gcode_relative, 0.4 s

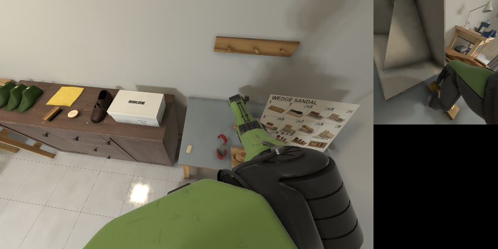R 363 -544 11, -1 -28 -96, -100 -2 2, 11, tips 17 29 106, 17 65 108, 6 43 74, -10 41 67. Base. Head -22 58. Camera 114 -26 731, 49 -20 -85, -38 -93 0

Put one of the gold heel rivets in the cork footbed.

G91 G1 X0.0 Y0.0 Z0.0 A0.0 B0.0 C0.0 S3.3
M100 (thumb) 0.5 2.1 0.1
M100 (index) 0.6 -5.8 0.2
